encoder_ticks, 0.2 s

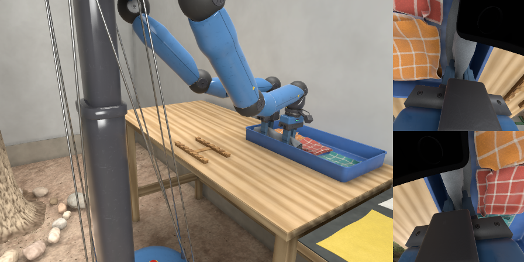R joints -11 32 64 2 -99 -79, 602 -104 45, -5 3 -100, 100 1 -5, 19. L joints -20 37 56 3 -95 -70, 602 18 44, -5 -3 -100, -100 -1 5, 20. Torso joints 695. Base. Camera -333 -836 478, 52 79 -32, 84 -54 1
1920,2410,2781,2071,927,1151,19,1824,2467,2681,2079,971,1255,20,695,0,0,2048

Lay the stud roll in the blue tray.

1920,2413,2772,2072,933,1148,10,1825,2475,2667,2079,979,1258,11,696,0,0,2048
